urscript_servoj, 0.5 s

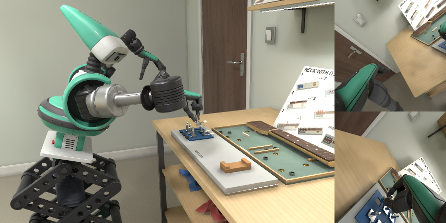R joints 120 47 -94 133 50 -85 69, 512 -91 83, 24 -21 -95, 95 26 18, 0, tips 15 36 124, 16 54 126, 7 45 64, -10 43 56, -22 42 52. L joints 111 76 -46 136 92 -103 58, 404 230 223, 0 0 -100, -100 0 0, 96, tips 15 12 123, 21 -106 124, 4 -106 125, -13 -107 122, -28 -104 102. Torso joints 116. Base. Camera 88 -1277 432, 24 94 -25, 97 -26 -5
servoj([2.0956, 0.8273, -1.6425, 2.3199, 0.8664, -1.4898, 1.1994]) # right
rq_move(255) # right
set_thumb([0.015, 0.036, 0.124]) # right
set_index([0.016, 0.054, 0.126]) # right
set_middle([0.007, 0.045, 0.064]) # right
set_ring([-0.010, 0.043, 0.056]) # right
set_little([-0.022, 0.042, 0.052]) # right
servoj([1.9329, 1.3198, -0.8019, 2.3792, 1.6082, -1.8051, 1.0085]) # left
rq_move(0) # left
set_thumb([0.015, 0.012, 0.123]) # left
set_index([0.021, -0.106, 0.124]) # left
set_middle([0.004, -0.106, 0.125]) # left
set_ring([-0.013, -0.107, 0.122]) # left
set_little([-0.028, -0.104, 0.102]) # left
set_torso([0.116])
set_base([0.000, 0.000, 0.0000])

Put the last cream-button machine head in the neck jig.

servoj([2.0757, 0.8279, -1.6565, 2.3240, 0.8369, -1.4823, 1.2118]) # right
rq_move(254) # right
set_thumb([0.016, 0.040, 0.123]) # right
set_index([0.017, 0.049, 0.125]) # right
set_middle([0.007, 0.044, 0.068]) # right
set_ring([-0.010, 0.042, 0.059]) # right
set_little([-0.021, 0.040, 0.054]) # right
set_base([0.000, 0.000, 0.0002])
